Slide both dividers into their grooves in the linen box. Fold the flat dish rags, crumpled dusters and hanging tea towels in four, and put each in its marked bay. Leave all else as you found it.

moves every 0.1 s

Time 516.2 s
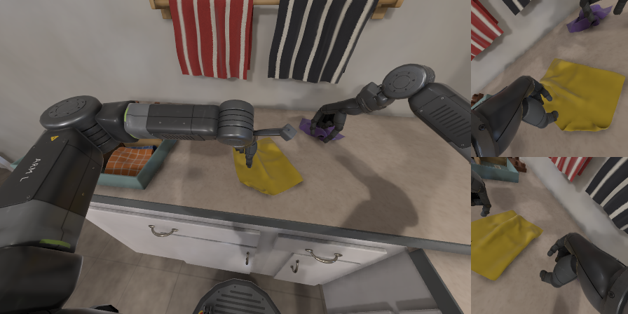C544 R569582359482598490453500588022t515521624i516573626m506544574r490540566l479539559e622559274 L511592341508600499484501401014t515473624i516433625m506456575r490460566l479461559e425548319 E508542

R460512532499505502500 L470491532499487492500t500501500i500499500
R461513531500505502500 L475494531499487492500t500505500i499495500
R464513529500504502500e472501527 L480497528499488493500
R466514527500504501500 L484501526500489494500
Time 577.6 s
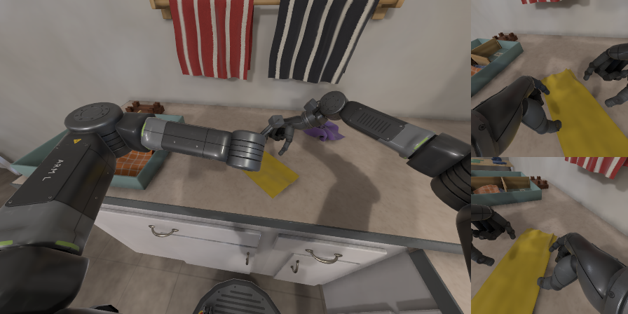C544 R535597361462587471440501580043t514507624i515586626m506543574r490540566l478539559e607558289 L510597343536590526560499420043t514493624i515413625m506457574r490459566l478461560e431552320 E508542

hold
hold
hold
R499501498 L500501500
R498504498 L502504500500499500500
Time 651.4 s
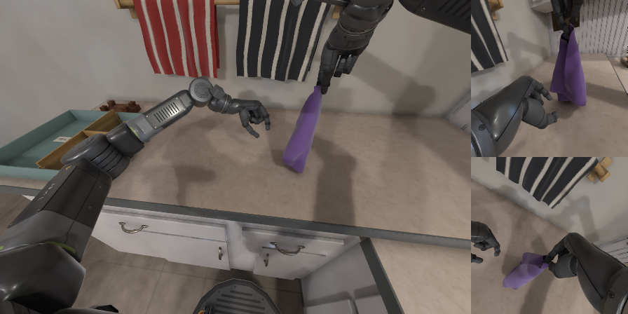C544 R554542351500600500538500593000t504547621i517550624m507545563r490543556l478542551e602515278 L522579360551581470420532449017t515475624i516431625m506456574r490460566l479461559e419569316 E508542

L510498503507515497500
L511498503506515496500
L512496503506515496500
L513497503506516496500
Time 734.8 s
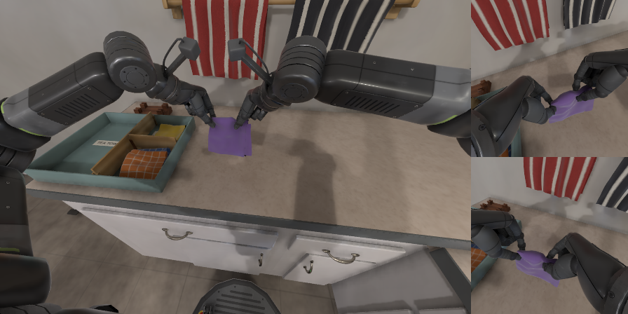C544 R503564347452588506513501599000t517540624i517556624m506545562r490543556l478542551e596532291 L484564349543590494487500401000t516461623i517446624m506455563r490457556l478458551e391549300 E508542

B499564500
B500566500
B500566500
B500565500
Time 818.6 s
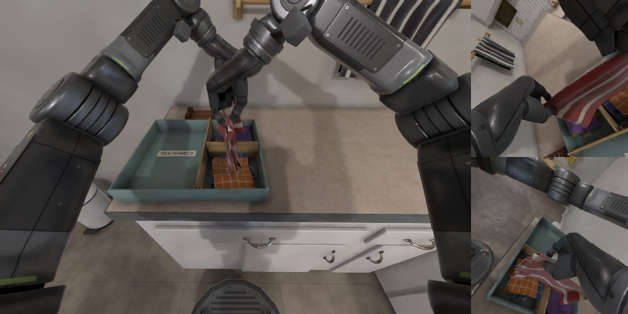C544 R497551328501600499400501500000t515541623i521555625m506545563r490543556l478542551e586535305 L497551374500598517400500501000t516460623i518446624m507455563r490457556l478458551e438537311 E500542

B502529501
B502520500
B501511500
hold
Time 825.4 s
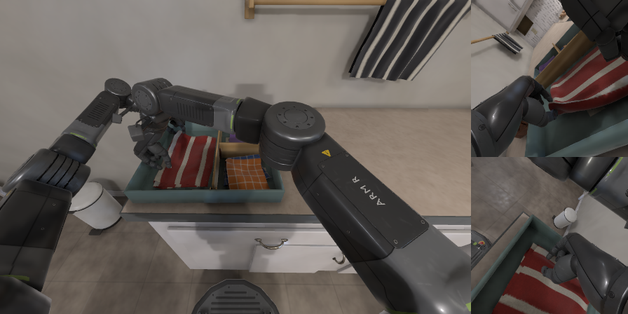C544 R444595335528596500404528501008t515530624i515563626m506544575r490541565l478539559e525546306 L445595381528595516404528501009t515471624i515436626m506457574r490460566l478460558e405569302 E500542

R500497499 L499497498l500500501
R498496498t500496500i500504500 L498496498t500504500i500496500
R497496498t500498500i500502500 L498495498t500503500i500497500
R497495499t500495500i499505500 L497494499t500505500i500495500
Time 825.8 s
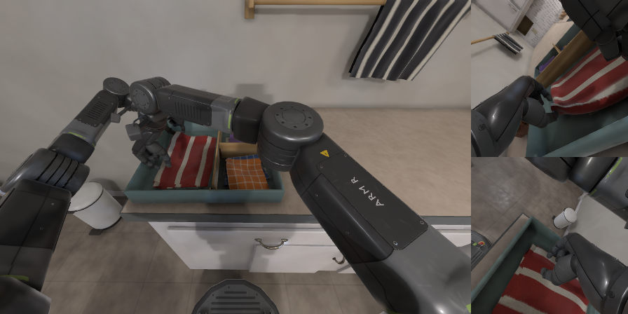C544 R443594335528596500404528500014t515526624i515567626m506544575r490541566l478539559e524546306 L444594381528595516404528501015t515474624i515432625m506457574r490460566l478460559e405568302 E500542

R498493499501501501500t500498500i499502500 L497493499500500501500t500502500i500498500
R497487499501501502500t501496500i500504500 L497488499500500502500t500503500i500496500
R497481499500500503500t500497500 L497482498500500503500t500502500
R498477499500500504500 L498477498500500504500
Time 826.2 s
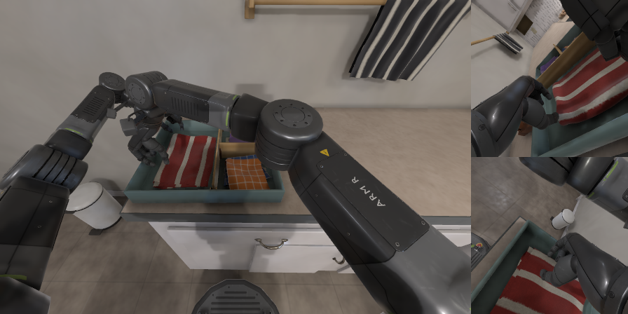C544 R442591335526596500404526502019t515523624i515570626m506544575r490541566l478539559e523544305 L442591381526595516404527501019t515477624i516429625m506457574r490460566l478460559e405566302 E500542

R500476498500500504500 L499475498500500505500
R503477498500500505500 L502476498500500505500
R505477499500500505500 L504476498500500505500
R506478499500500505500 L506478499501500505500e504482503
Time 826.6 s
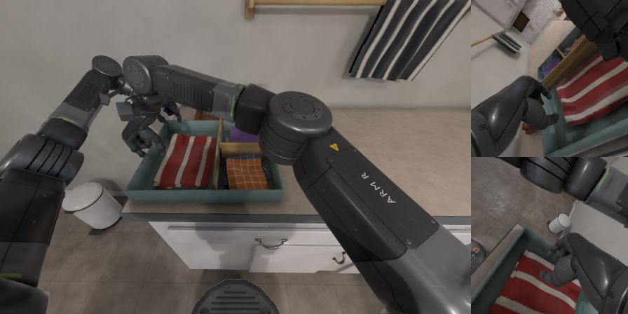C544 R442582335520598500402520501022t515521624i515572626m506544575r490541566l478539559e526541306 L442582381520597516402520501021t515478624i516428625m506457574r490460566l478460559e406560304 E500542

R506479498500500505500 L507479499501500505500
R506483498500500504500 L506483498500500504500
R506487499500500503500e507493501 L505487498500500503500
R504492499e504493499 L503492499
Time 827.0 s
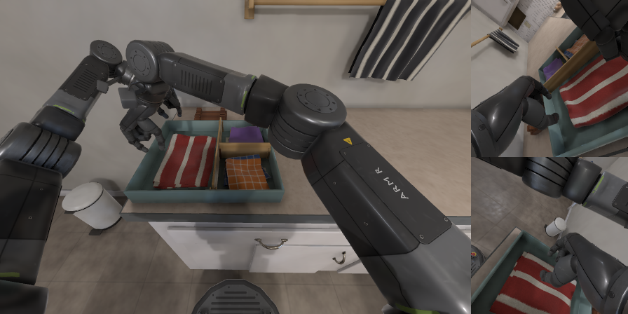C544 R443576335515599500401515501022t515521624i515572626m506544575r490541566l478539559e530538307 L443575381515598516401515501021t515478624i516428625m506457574r490460566l478460559e408555304 E500542

hold
hold
hold
L502499498 B500498500
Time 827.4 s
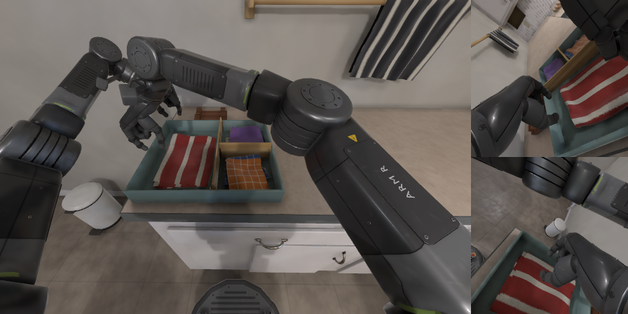C544 R443575335514599500401514501022t515521624i515572626m506544575r490541566l478539559e531537306 L443575381514598516401514501021t515478624i516428625m506457574r490460566l478460559e408554305 E500542

B500493500
B500486500
B500479500
B500472499
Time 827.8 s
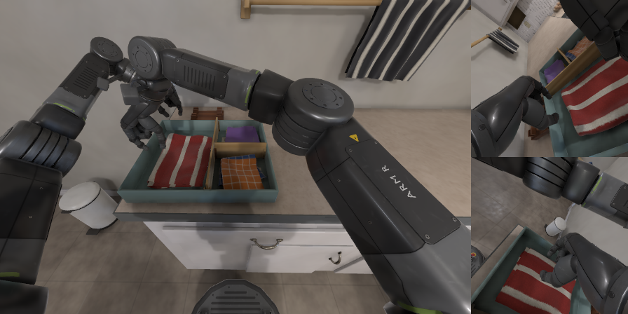C544 R444575335514599500401514501022t515521624i515572626m506544575r490541566l478539559e532537307 L444575381514598516401514501021t515478624i516428625m506457574r490460566l478460559e409554305 E500542

B500465499
B500458499
B501453500
B501447499
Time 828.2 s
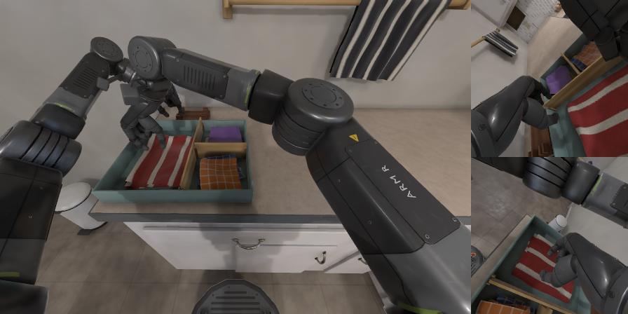C544 R444575335514599500401514501022t515521624i515572626m506544575r490541566l478539559e529537307 L444575381514598516401514501021t515478624i516428625m506457574r490460566l478460559e406554305 E500542

B500442499
B500437499
B501434499
B501431499
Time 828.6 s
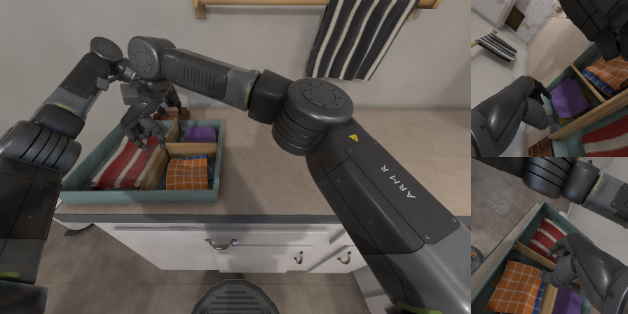C544 R444575335514599500401514501022t515521624i515572626m506544575r490541566l478539559e527537307 L444575381514598516401514501021t515478624i516428625m506457574r490460566l478460559e404554305 E500542

L500499499 B500428499
B500426499
B501426499
B501425499
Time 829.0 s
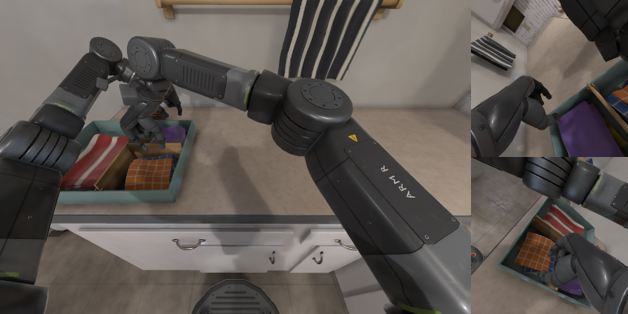C544 R443575335514599500401514501022t515521624i515572626m506544575r490541566l478539559e527537307 L444575381514598516401514501021t515478624i516428625m506457574r490460566l478460559e404554305 E500542

B500427499
B500428499
B501429499
B501433499
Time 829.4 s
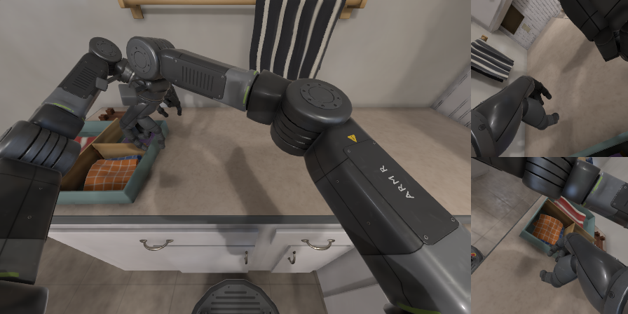C544 R443575335514599500401514501022t515521624i515572626m506544575r490541566l478539559e526537307 L443575381514598516401514501021t515478624i516428625m506457574r490460566l478460559e404554304 E500542

B500436499
B500440499
B500446499
B500451499
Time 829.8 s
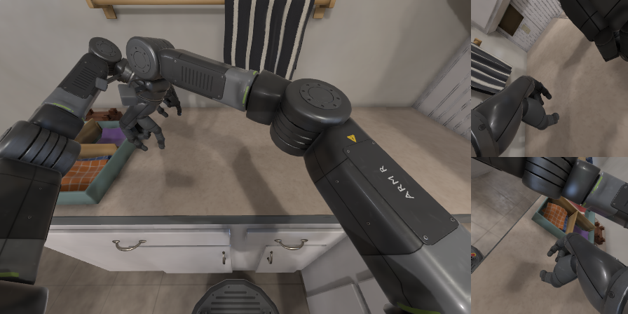C544 R443575335514599500401514501022t515521624i515572626m506544575r490541566l478539559e527537306 L443575381514598516401514501021t515478624i516428625m506457574r490460566l478460559e404554304 E500542

B500456500
B501463500
B501470500
B500476499
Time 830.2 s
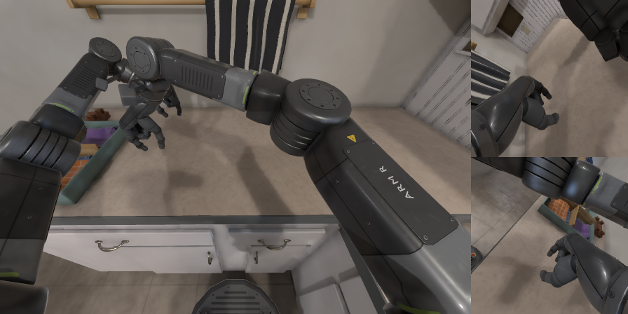C544 R443575335514599500401514501022t515521624i515572626m506544575r490541566l478539559e528537306 L443575381514598516401514501021t515478624i516428625m506457574r490460566l478460559e405554304 E500542

B500484500
B500491500
hold
hold
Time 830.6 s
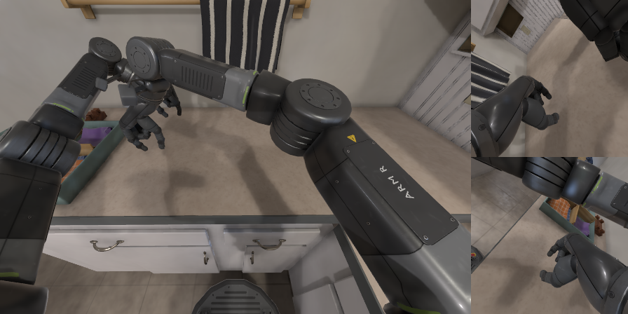C544 R443575335514599500401514501022t515521624i515572626m506544575r490541566l478539559e529537306 L443575381514598516401514501021t515478624i516428625m506457574r490460566l478460559e407554304 E500542

hold
hold
hold
R507498499500503501500i500501500 L503498499499497501500t500501500
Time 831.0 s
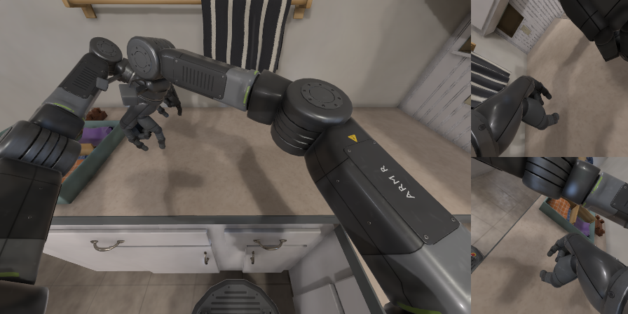C544 R443575335514599500401514501022t515521624i515572626m506544575r490541566l478539559e531537306 L444575381514598516401514501021t515478624i516428625m506457574r490460566l478460559e408554304 E500542

R511497500500506502500t500499500 L501497499497494501500t500502500i499499500
R517497501499509502500 L500496499495491501500
R521496501499512503500i499501500 L501496499494488501500
R524496503499514504500 L502495500493486501500i500499500
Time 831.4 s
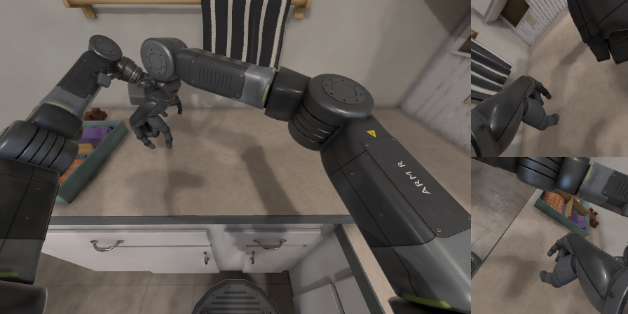C544 R449574335511599497402511514023t515521624i515573626m506544575r490541566l478539559e539536309 L443574381511599511402512487023t515480624i515427625m506457574r490460566l478460559e407554304 E500542

R526495504498515504500t500499501i500502500 L502495500493484501500t500501500i500499500
R527495505498515504500 L502494500493484501500
R528495506498516504500t500498500e533492501 L501495500493484502500t500502500i500499500
R527495506498516504500 L501495500493484501500
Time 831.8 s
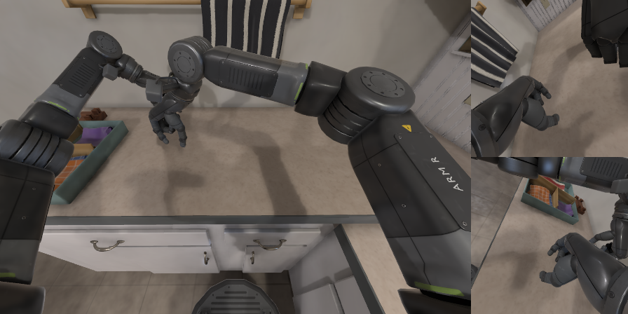C544 R459573338504600493406506534025t515519625i515575626m506544575r490541566l478539559e552534310 L443572381508600503407508465025t515481624i515426625m506457574r490460566l478460559e406553303 E500542

R527495507498516504500i500501500 L501495501493484501500i500499500
R527496507497516505500 L501495501493485500500i500499500
R527495508497516505500t501499500i500502500 L501495501494485500500t500501500i500498500
R528496509497515505500i500501500 L502495501494484500500i500499500
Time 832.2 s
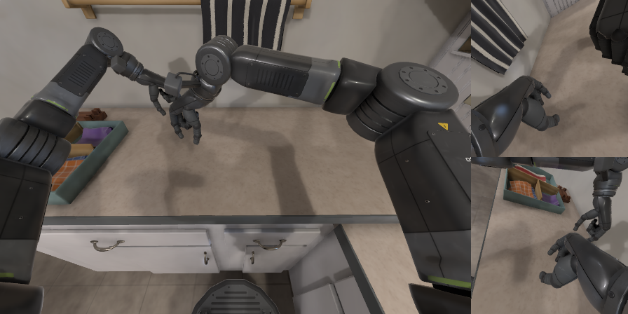C544 R469571341496599489416502554027t515518624i515576626m506544575r490541566l478539559e565532310 L443571382508600495416504446026t515482624i515424625m506457574r490460566l478460559e405552303 E500542

R527495509498515504500t500498500 L501495501495484500500t501502500i500499500
R527496509498515504500t500499500i500501500e525495494 L501495501495485500500i500499500
R527495509497516504500e524494493 L501495500496485500500t500501500
R528495510497516504500e524497493 L501495500496485499500
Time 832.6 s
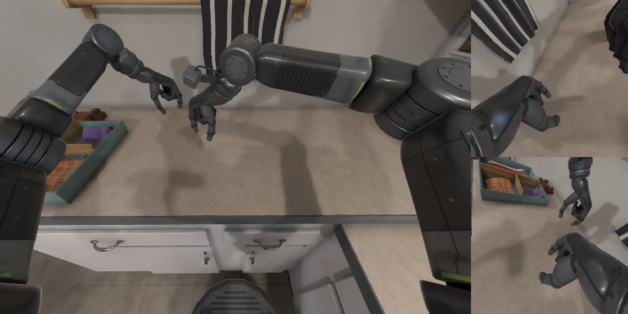C544 R478570345488598488429500570028t515517624i515577626m506544575r490541566l478539559e575531307 L443570382510599491429500429028t515483624i515423625m506457574r490460566l478460559e404551302 E500542

R528495511496516505500e522498493 L502496501496484498500e497495498
R527496512496515505500 L503496503495484498500
R528496514496516504500 L503495504495484497500
R528496515495516504500 L504495505495484496500
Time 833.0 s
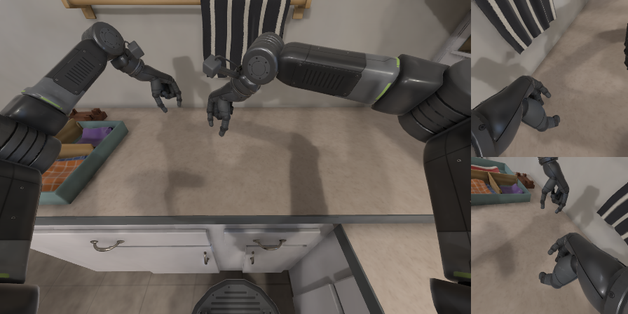C544 R488569350479597486445500583029t515517624i515577626m506544575r490541566l478539559e583530305 L444568384516598487446497416028t515483624i515423625m506457574r490460566l478460559e403549301 E500542

R528496516495516504500 L505496505495484495500
R528496518495516505500 L505496505495484495500
R528496518495516505500 L505496505495484494500
R528496519495515505500 L506496506496484493500
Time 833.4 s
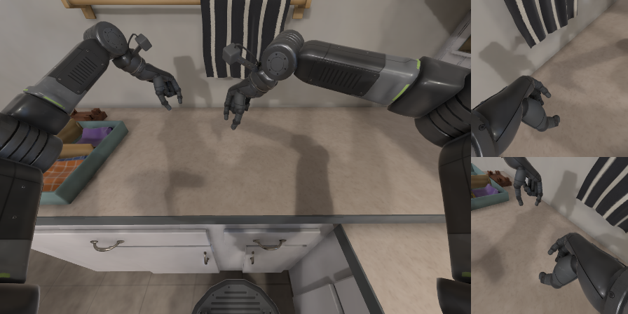C544 R498567357469594485464504593029t515517624i515577626m506544575r490541566l478539559e590531302 L446567386526595485465495407028t515483624i515423625m506457574r490460566l478460559e403549302 E500542

R528496519495515505500e512500494 L506496506496484493500
R528496520496515506500 L506496506496484492500
R527496520496516506500 L506496507496485492500
R526496520497515507500 L506496507497485492500
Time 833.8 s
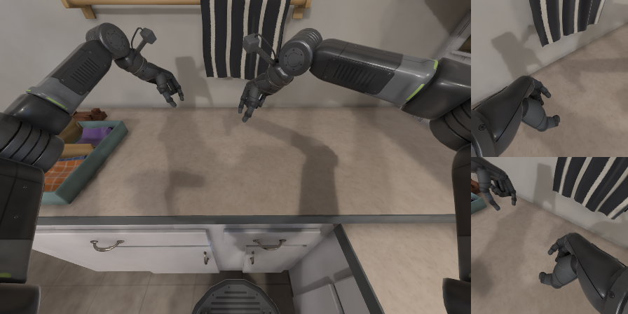C544 R508566366459590486483507598029t515517624i515577626m506544575r490541566l478539559e595532300 L448566389539591486484492402028t515483624i515423625m506457574r490460566l478460559e404549302 E500542

R525496519497515507500 L506496507498485492500
R525496519498514507500 L505496506499485491500e495500497
R525496518499514507500 L504496506500486491500
R525497518501514508500 L503495506501487491500
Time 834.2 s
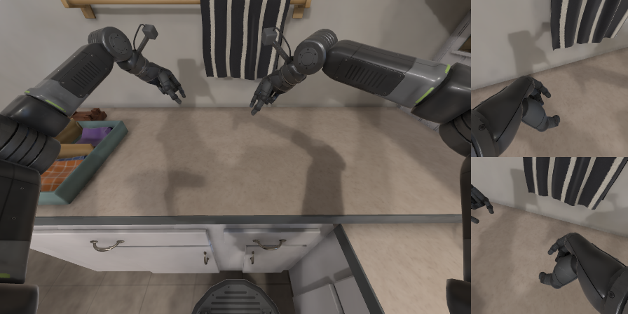C544 R517565373449585493501509600029t515517624i515577626m506544575r490541566l478539559e599533298 L451564393551586494503492400028t515483624i515423625m506457574r490460566l478460559e402549301 E500542

R525497518501514509500 L504495507501487491500
R524497519502513510500 L504496507502487490500
R524497519502513510500e511506494 L504496508502487489500
R524497519503513511500e511506494 L504496508503487489500
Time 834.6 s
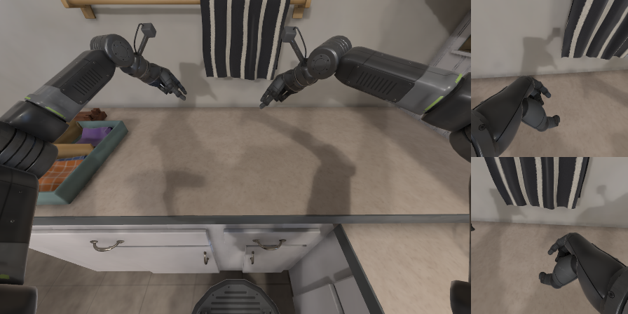C544 R526564382438578505518508598029t515517624i515577626m506544575r490541566l478539559e603536296 L452563396563578506519492402028t515483624i515423625m506457574r490460566l478460559e400551300 E500542

R523496518503512511500e510505494 L504495509503487489500
R523497519504512512500 L504496509504487488500
R522497519504512512500 L504496509504488488500
R521498520504513513500 L504497510504488488500
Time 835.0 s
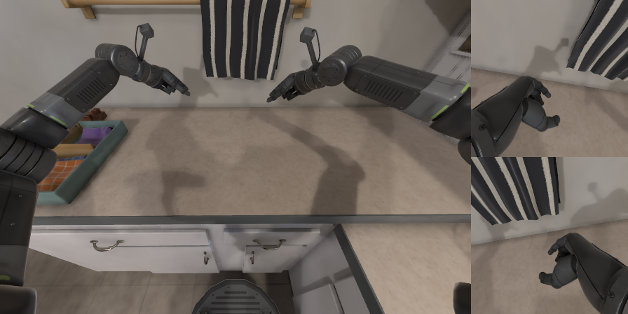C544 R534562390428567519532508594029t515517624i515577626m506544575r490541566l478539559e607539294 L454561401572567521534493406028t515483624i515423625m506457574r490460566l478460559e398554299 E500542

R519497520504513512500 L504496511504488488500
R518498521503513512500 L505496511504487488500
R516499521503513512500 L505496511503487488500
R515498522503513512500 L505497512503487488500
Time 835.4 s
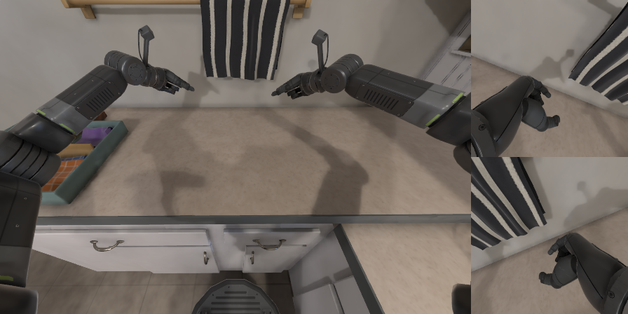C544 R540562398423555533545510589029t515517624i515577626m506544575r490541566l478539559e608542294 L456560406576555534546491412028t515483624i515423625m506457574r490460566l478460559e398556299 E500542

R513498522503513512500 L506497513503488488500
R512498523503513511500e492503507 L506498514503488489500
R510499523503513511500 L506498516503487489500
R509499524503513511500 L506498517503487489500
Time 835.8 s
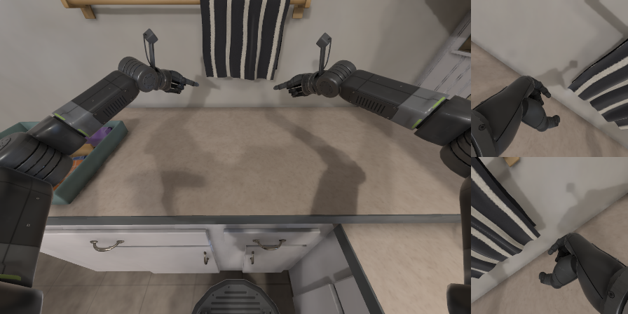C544 R545561408423542548557514581029t515517624i515577626m506544575r490541566l478539559e606544296 L458559412577542549558486420028t515483624i515423625m506457574r490460566l478460559e401558301 E500542

R509500525502513511500 L507497517503487488500
R508498524503512511500 L506497517502488489500
R506499522502511510500 L506497516502488490500e519502510
R504499517502509508500 L505498513502490492500
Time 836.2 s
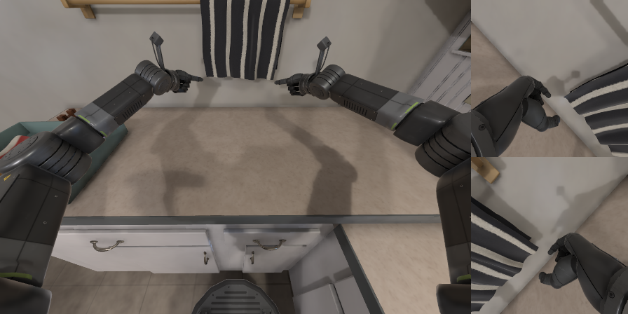C544 R548561419427528562568522570029t515517624i515577626m506544575r490541566l478539559e601548300 L461558421572528563569478431028t515483624i515423625m506457574r490460566l478460559e408560305 E500542

R503499513502507506500 L504498509502493494500
L501499504
R500499502500502502500
hold
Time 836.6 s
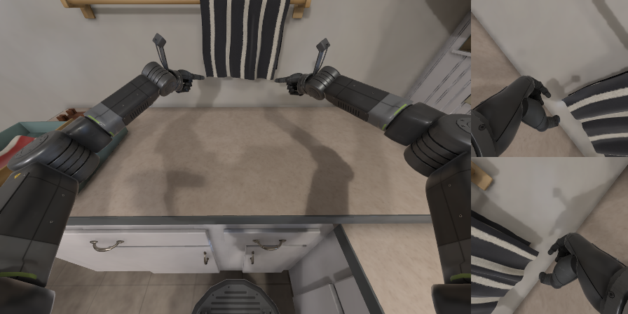C544 R549560422429524566570524567029t515517624i515577626m506544575r490541566l478539559e598549302 L461558423570525567571476434028t515483624i515423625m506457574r490460566l478460559e411561306 E500542

hold
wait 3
R499498498 L499499499
L498498499
hold
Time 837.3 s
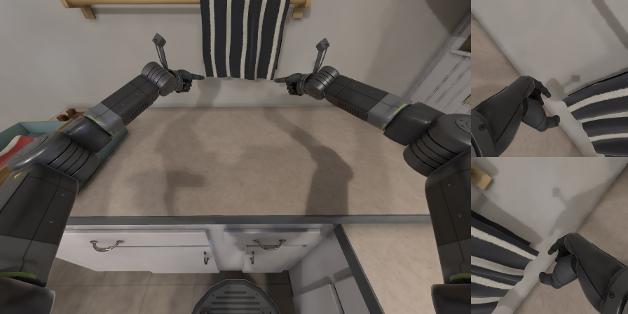C544 R549560422429524566570525567029t515517624i515577626m506544575r490541566l478539559e598549302 L461558423570525567571476434028t515483624i515423625m506457574r490460566l478460559e411561306 E500542

L499498499
hold
hold
R499499502501500500500 L500499500500499499500
R499499504t500499500 L500500503t500501500
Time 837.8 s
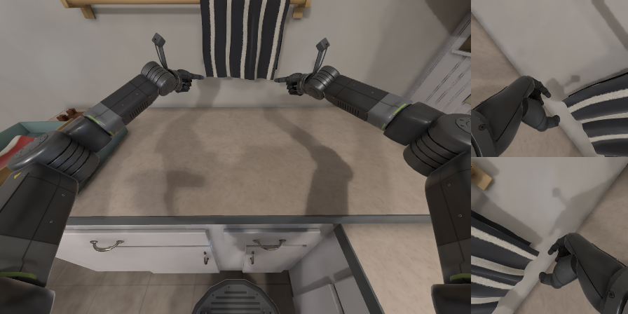C544 R549560423429524566570525567029t515517624i515577626m506544575r490541566l478539559e597549303 L461557423570524567571476434028t515483624i515423625m506457574r490460566l478460559e411561306 E500542

R499500508 L501500506
R499499509501500499500i500501500 L501500508i500499500
R499499511t500499500 L502499509
R499499512t500499500 L502500509t500501500
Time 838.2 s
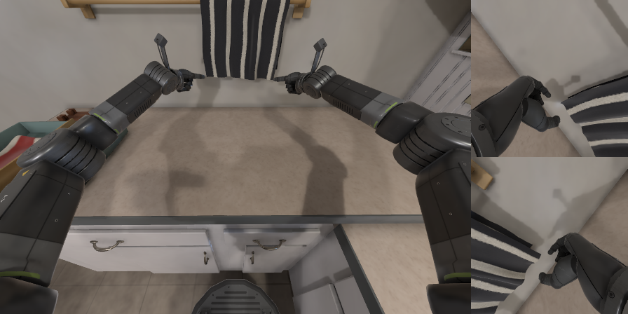C544 R549561426429524566570523567030t515516624i515578626m506544575r490541566l478539559e594550305 L461558426570524567571476434029t515484624i515422625m506457574r490460566l478460559e414560308 E500542

R498499513501500500500i500501500 L503500509i500499500
R498499512t500498500i500501500e480498508 L503500509t500501500i500499500
R498499511t500499500e480498507 L504500510
R498498511t500499500e478501508 L505499510i500499500
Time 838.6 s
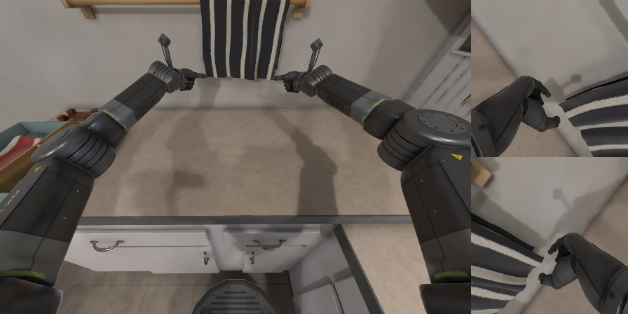C544 R548561432429523566570523568032t515515624i515578626m506544575r490541566l478539559e587550308 L462559431570524567571476434031t515485624i515422625m506457574r490460566l478460559e420559310 E500542

R497498511 L506499510
R497498511 L505498510
R494497511 L507498510
R492499510 L508499509
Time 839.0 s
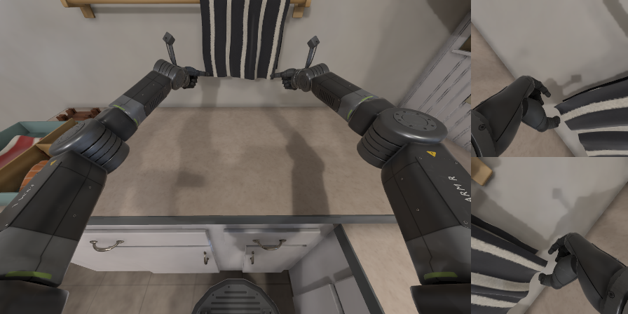C544 R547560437429523566570523568032t515515624i515579626m506544575r490541566l478539559e577551311 L465558435570524567571476434031t515485624i515421625m506457574r490460566l478460559e428557312 E500542

R490499506 L510498506
R490499502 L510498502
R490498499 L512498499
R488498497 L513498498
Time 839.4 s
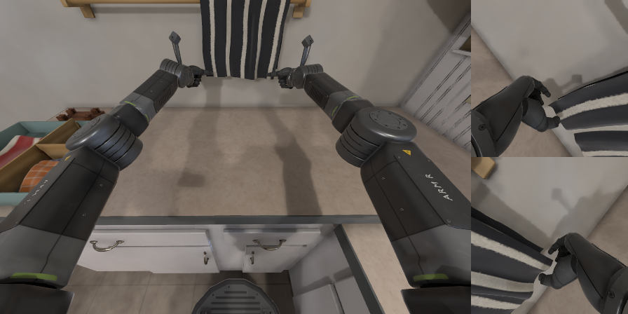C544 R543560439429523566570523568032t515515624i515579626m506544575r490541566l478539559e568552312 L469558438570524567571476434031t515485624i515421625m506457574r490460566l478460559e435556313 E500542

R488498497 L513498498
R488497497 L512497498
R490498497 L510497497500500499500
R493498496 L507498497
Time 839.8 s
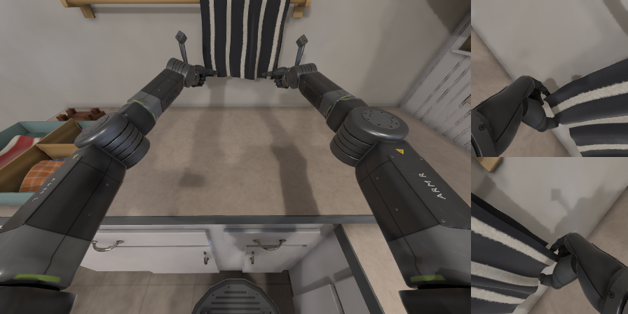C544 R539560440429523566570523568032t515515624i515579626m506544575r490541566l478539559e565551313 L473558438570524567571476434031t515485624i515421625m506457574r490460566l478460559e439555313 E500542

L505498497
hold
hold
L499499497
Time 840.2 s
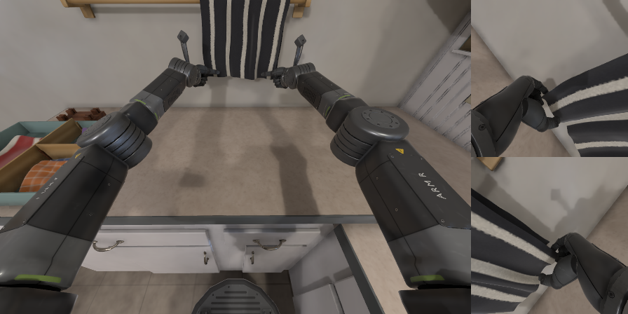C544 R538560440429523566570523567032t515515624i515579626m506544575r490541566l478539559e566551313 L475557438570524567571475434031t515485624i515421625m506457574r490460566l478460559e440555313 E500542

hold
hold
hold
L499499496
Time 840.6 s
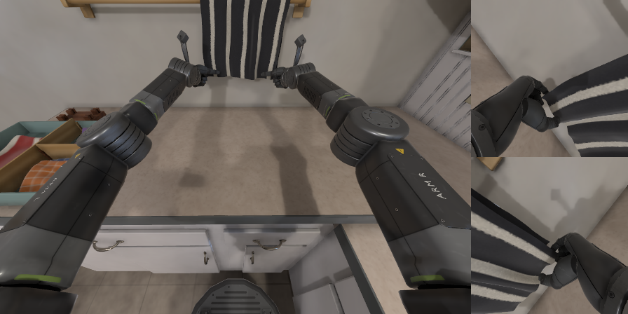C544 R538560439429523566570523567032t515515624i515579626m506544575r490541566l478539559e566551313 L475557438570524567571475434031t515485624i515421625m506457574r490460566l478460559e440555313 E500542

L499500495
hold
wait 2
Rt500502500i500498500 Lt500498500i500502500
Rt500504500i500496500m500500499r500500499 Lt500497500i500503500
